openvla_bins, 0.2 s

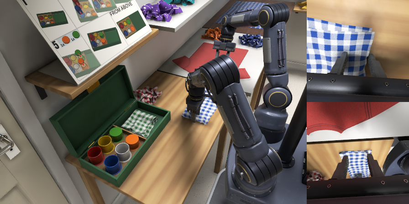R 375 -215 1289, -14 95 29, 87 26 -42, 41. L 207 70 1131, 10 75 66, -48 61 -63, 46. Base. Camera 802, -8 -77 -64

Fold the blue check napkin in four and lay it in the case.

128 128 128 128 128 128 94 128 128 128 129 129 127 96 128 128 128
